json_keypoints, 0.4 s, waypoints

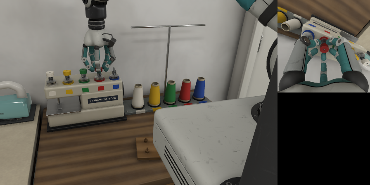R 679 254 228, 0 0 -100, 49 87 0, 36, tips 0 -26 147, 24 -9 147, 15 21 147, -16 21 147, -25 -8 147. Base. Camera -156 340 524, 86 -26 -44, -28 -96 2
{"arm": {"points": [678.7, 254.5, 348.3, 664.9, 229.8, 228.4, 692.6, 278.8, 228.3], "thumb": [0.0, -26.2, 146.5], "index": [24.2, -8.6, 146.8], "middle": [15.2, 21.1, 146.7], "ring": [-15.7, 21.1, 146.6], "little": [-25.3, -8.4, 146.6]}, "base": [0.0, 0.0, 0.000]}

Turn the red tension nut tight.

{"arm": {"points": [678.7, 254.2, 348.6, 688.4, 227.6, 228.7, 668.7, 280.2, 228.6], "thumb": [0.0, -26.0, 146.4], "index": [24.7, -8.9, 146.9], "middle": [15.8, 21.2, 146.7], "ring": [-15.9, 21.4, 146.8], "little": [-25.1, -8.4, 146.6]}, "base": [0.1, 0.0, 0.000]}
